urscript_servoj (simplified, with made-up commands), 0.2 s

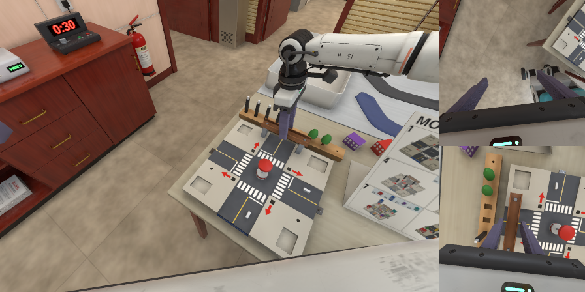R joints 94 36 -108 76 -85 88 -10, 515 -281 896, -14 -16 -98, -75 66 0, 44. L joints -8 123 32 112 129 -95 36, 341 334 1163, 0 0 -100, 0 -100 0, 128. Torso joints 383. Base. Camera 144 -9 1344, 60 -8 -80, -13 -99 0
right: servoj([1.6398, 0.6296, -1.8795, 1.3345, -1.4880, 1.5309, -0.1661])
right: rq_move(167)
left: servoj([-0.1328, 2.1451, 0.5524, 1.9628, 2.2446, -1.6643, 0.6287])
left: rq_move(0)
set_torso([0.383])
set_base([0.000, 0.000, 0.0000])

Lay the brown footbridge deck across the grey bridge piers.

right: servoj([1.6413, 0.6301, -1.8788, 1.3351, -1.4873, 1.5324, -0.1663])
